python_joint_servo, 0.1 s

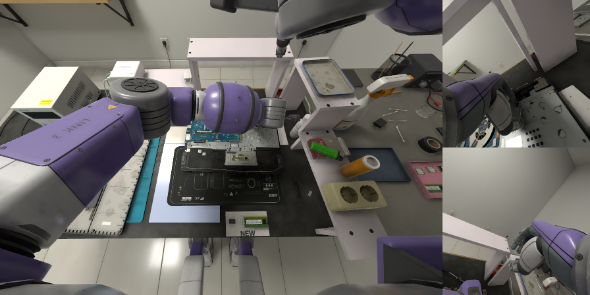R joints 146 37 -100 137 54 -109 114, 481 -124 336, 38 -16 -91, 84 -34 42, 24, tips 15 28 124, 24 67 125, 6 66 125, -10 40 66. L joints 98 -3 -101 77 29 -80 100, 529 -130 16, 6 1 -100, -99 -11 -6, 6, tips 17 -32 106, 18 -61 107, 6 -44 74, -10 -40 66. Torso joints 380. Base. Head 0 63. Camera 165 0 499, 45 0 -89, 0 -100 0
right.servo_j([2.552, 0.645, -1.747, 2.391, 0.943, -1.901, 1.988])
right.gripper.move(0.024)
right.move_thumb(0.015, 0.028, 0.124)
right.move_index(0.024, 0.067, 0.125)
right.move_middle(0.006, 0.066, 0.125)
right.move_ring(-0.010, 0.040, 0.066)
left.servo_j([1.712, -0.055, -1.761, 1.348, 0.511, -1.403, 1.738])
left.gripper.move(0.006)
left.move_thumb(0.017, -0.032, 0.106)
left.move_index(0.018, -0.061, 0.107)
left.move_middle(0.006, -0.044, 0.074)
left.move_ring(-0.010, -0.040, 0.066)
torso.move(0.380)
base.move(0.000, 0.000, 0.000)
head.move(-0.001, 1.099)

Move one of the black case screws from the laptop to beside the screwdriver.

right.servo_j([2.549, 0.645, -1.750, 2.390, 0.940, -1.900, 1.989])
right.move_index(0.024, 0.066, 0.125)
right.move_middle(0.006, 0.067, 0.125)
left.servo_j([1.670, -0.052, -1.721, 1.335, 0.468, -1.411, 1.706])
left.move_thumb(0.017, -0.031, 0.106)
left.move_index(0.017, -0.062, 0.108)
torso.move(0.381)
head.move(-0.002, 1.097)
